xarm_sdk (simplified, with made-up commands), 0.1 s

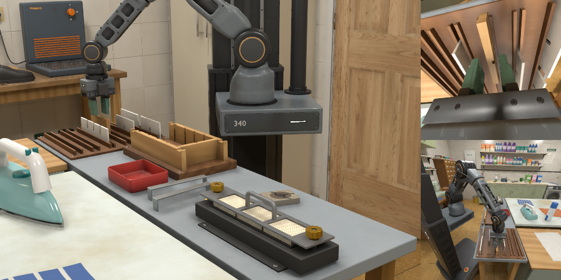R 11 -482 71, 0 0 -100, -54 84 0, 27. Base. Camera 1791 -193 460, -96 3 -27, 4 100 -2
arm.set_servo_cartesian([11.4, -482.0, 70.9, 179.8, 0.1, -147.3])
arm.set_gripper_position(248)
base.move(0.0, 0.0, 0.0)

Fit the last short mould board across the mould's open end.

arm.set_servo_cartesian([11.8, -481.6, 66.8, 179.8, 0.0, -147.4])
base.move(0.2, 0.0, 0.0)
